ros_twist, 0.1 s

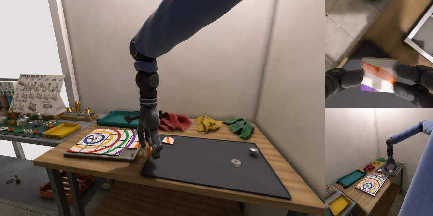R 607 -252 70, 0 0 -100, 52 85 0, 46, tips 0 -35 159, 15 34 160, -15 34 160. Base. Camera 225 -571 390, 79 54 -29, 56 -83 -1

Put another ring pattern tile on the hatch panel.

twist: {linear: {x: -0.004, y: 0.070, z: 0.001}, angular: {x: 0.00, y: 0.00, z: 1.48}}
gripper: {position: 0.031}
thumb: {thumb_x: 0.000, thumb_y: 0.000, thumb_z: 0.000}
index: {index_x: 0.000, index_y: 0.000, index_z: 0.000}
middle: {middle_x: 0.000, middle_y: 0.000, middle_z: 0.000}
cmd_vel: {linear: {x: 0.000, y: 0.000}, angular: {z: 0.00}}
